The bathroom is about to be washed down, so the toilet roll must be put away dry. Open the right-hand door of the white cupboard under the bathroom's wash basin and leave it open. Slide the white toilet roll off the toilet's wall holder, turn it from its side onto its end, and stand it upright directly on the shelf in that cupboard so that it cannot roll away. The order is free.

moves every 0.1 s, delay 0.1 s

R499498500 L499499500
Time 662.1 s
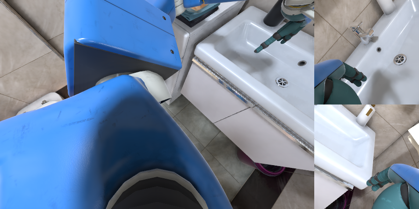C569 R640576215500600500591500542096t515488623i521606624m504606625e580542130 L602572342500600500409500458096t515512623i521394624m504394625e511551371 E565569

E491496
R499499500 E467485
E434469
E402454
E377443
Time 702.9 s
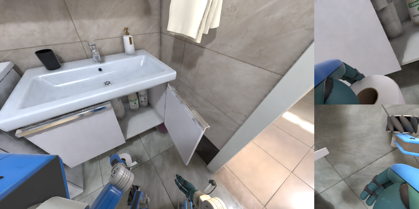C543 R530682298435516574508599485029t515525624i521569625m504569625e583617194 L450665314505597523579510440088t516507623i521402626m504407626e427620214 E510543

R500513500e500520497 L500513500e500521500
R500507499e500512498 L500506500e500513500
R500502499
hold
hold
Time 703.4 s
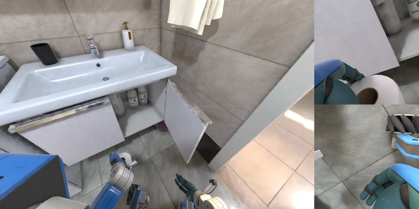C543 R530680298435516574508599485029t515525624i521569625m504569625e583618193 L450663314505597523579510440088t516507623i521402626m504407626e427621214 E510543

hold
L502499502500501500500
L513498517501505500500
L526496534501510499500
L533495543501512499500e507516544
L533495544501513499500e506513546
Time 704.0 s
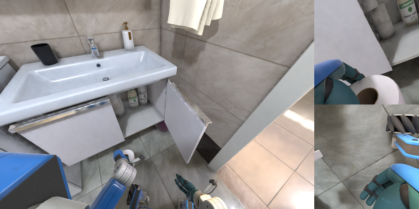C543 R530681298435516574508599485029t515525624i521569625m504569625e583618194 L456663321507597523575510434088t515507623i521402626m504407626e428624221 E510543

L533494543501513499500e505510547
L533494544502512499500e502507550
L532495543502512499500e503504549
L530495544502512499500e506501546
L523495545501510499500
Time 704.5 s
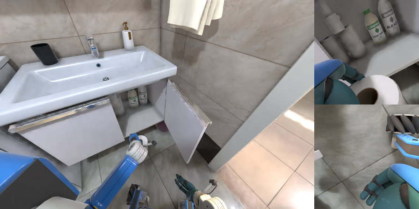C543 R530681298435516574508599485029t515525624i521569625m504569625e583618193 L474661344513596523558511419088t515507623i521402626m504407626e431629246 E510543

L515496548501508499500i500510502
L505498550
L498500552
L493500552e504489542
L490500552
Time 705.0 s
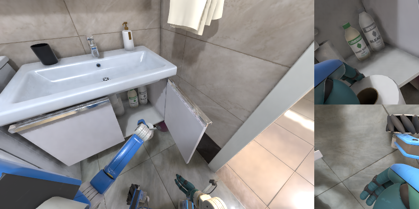C543 R530681298435516574508599485029t515525624i521569625m504569625e583618193 L480660370516596522548512413088t515507623i521401626m504406626e436627269 E510543

L487501550
L486501548
L483502546
L482502544
L482503540500500500500
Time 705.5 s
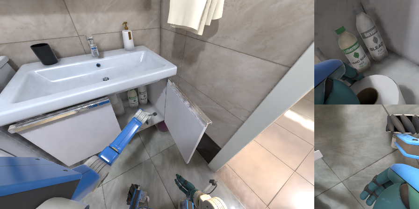C543 R530681298435516574508599485029t515525624i521569625m504569625e583618193 L474662397517596522548511413088t515507623i521401626m504406626e439618290 E510543

L483504537500500499500
L487507527498500498500
L491509517497500498500
L495510508497500498500
L498510502497500498500
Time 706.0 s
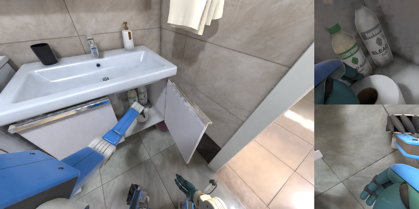C543 R530681298435516574508599485029t515525624i521569625m504569625e583618193 L467666413519596519548508413088t515507623i521401626m504406626e442608304 E510543

L499509499
L500507500
L500504500
hold
hold
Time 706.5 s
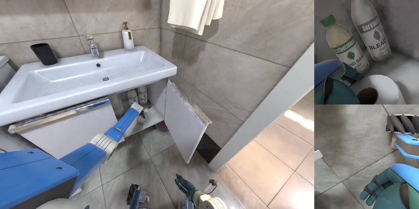C543 R530681298435516574508599485029t515525624i521569625m504569625e583618193 L467670414521596516548505413088t515507623i521401626m504406626e444606307 E510543

Lt499491501i500508502m500508500
Lt500497501i500503501m500503500
Lt500501500i500499500m500499500
Lt500503500i500499500m500497500
Lt500504500i500498499m500495500
Lt500511495i500485491m500481495
Lt500515490i500478484m500475490
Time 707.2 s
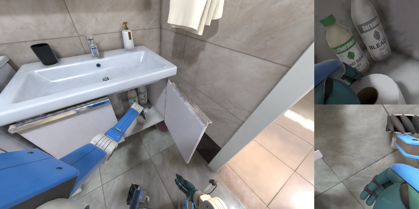C543 R530681298435516574508599485029t515525624i521569625m504569625e583618193 L467670414520597517548505413096t515516622i522395624m504401626e444606306 E510543

Lt501515490m500482492
Lt498507495i500495497m500494496
Lt499499500i500504504
Lt498496502i500506505
Lt501497502
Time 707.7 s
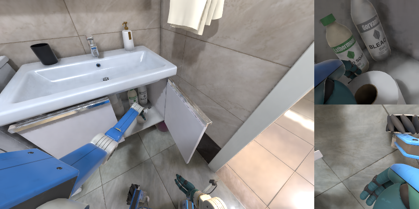C543 R530681298435516574508599485029t515525624i521569625m504569625e583618193 L467671414520597516548504413096t514528614i521379614m504380618e444606306 E510543

Lt501497501i500501501
Lt501498501
L500496499501500501500
L500485498506500503500
L501474497511500506500
L503470491513500507500e487516480
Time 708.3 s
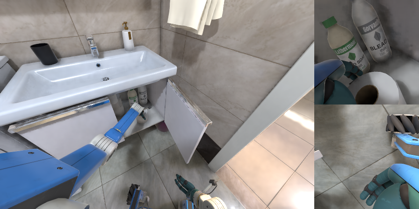C543 R530681298435516574508599485029t515525624i521569625m504569625e583618193 L467668414518596519548508413096t515525616i521381616m504381618e443608305 E510543

L506473483513500507500e488518476
L511482469511500506500e490522468
L516490456509500505500e493525460
L519494449508499504500e496524456
L519495445507499504500
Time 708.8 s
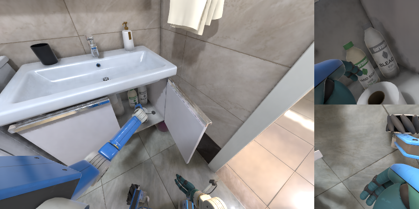C543 R530681298435516574508599485029t515525624i521569625m504569625e583618193 L471657402508592539546532417096t515525616i521381616m504381618e437619289 E510543

L516495444506500504500
L510495444505500503500
L504494444503500502500e489511454
L499493443502500501500e485507454
L496493443e485504453
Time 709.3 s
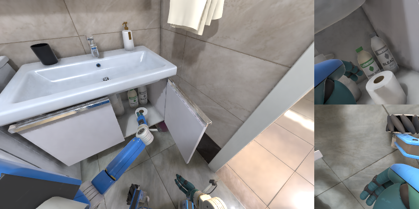C543 R530681298435516574508599485029t515525624i521569625m504569625e583618193 L477654374502587549544543421096t515525616i521381616m504381618e435628265 E510543

L496494442501500501500e486502452
L496494442501500501500e486499452
L496494446e488496455
L497496466
L499498487
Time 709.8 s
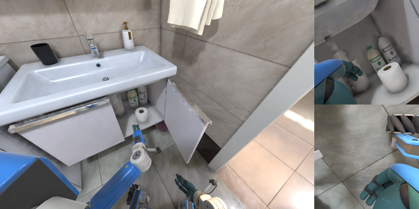C543 R530681298435516574508599485029t515525624i521569625m504569625e583618193 L476651345502586551544545422096t515525616i521381616m504381618e427628240 E510543

hold
hold
hold
hold
hold
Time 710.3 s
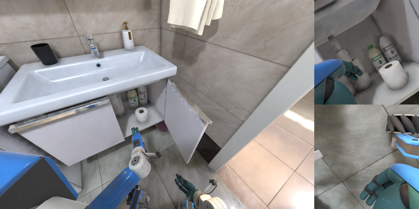C543 R530681298435516574508599485029t515525624i521569625m504569625e583618193 L475651341501586550544545422096t515525616i521381616m504381618e427627238 E510543

hold
hold
hold
hold
hold
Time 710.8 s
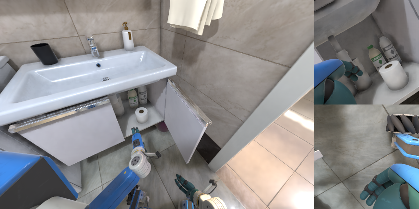C543 R530681298435516574508599485029t515525624i521569625m504569625e583618193 L475651341501586550544545422096t515525616i521381616m504381618e427627238 E510543

done
